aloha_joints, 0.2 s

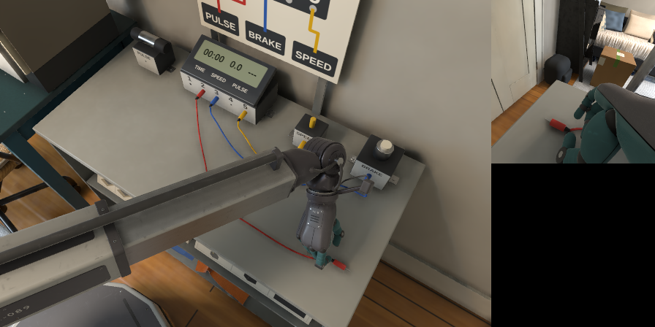R joints 9 78 290 -37 -100 159, 732 -245 29, 17 -40 -90, -93 -37 -1, 10, tips 18 27 104, 18 68 105, 6 36 86, -9 32 79, -18 32 70. Torso joints 578. Base. Camera 456 -329 827, 29 42 -86, 79 -61 -3
[0.150, 1.365, 0.290, -0.653, -1.749, 2.774, 0.11, 0.018, 0.027, 0.104, 0.018, 0.068, 0.105, 0.006, 0.036, 0.086, -0.009, 0.032, 0.079, -0.018, 0.032, 0.070, 0.578, 0.000, 0.000, 0.000]

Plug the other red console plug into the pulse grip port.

[0.156, 1.356, 0.296, -0.657, -1.754, 2.775, 0.10, 0.018, 0.027, 0.104, 0.018, 0.068, 0.105, 0.006, 0.036, 0.086, -0.009, 0.032, 0.077, -0.018, 0.032, 0.070, 0.578, 0.000, 0.000, 0.000]
